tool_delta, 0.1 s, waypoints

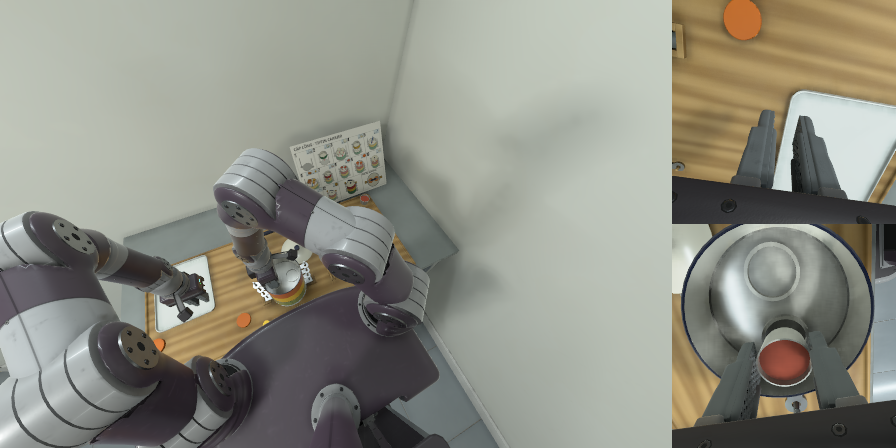R -205 722 249, 0 100 0, 41 0 -91, 43. L -417 728 183, 0 100 0, -91 0 -41, 18. Base. Camera 888, 0 85 53, 100 0 0

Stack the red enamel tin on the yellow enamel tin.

R500501504500500500497 L501500500500500500500 B500499500
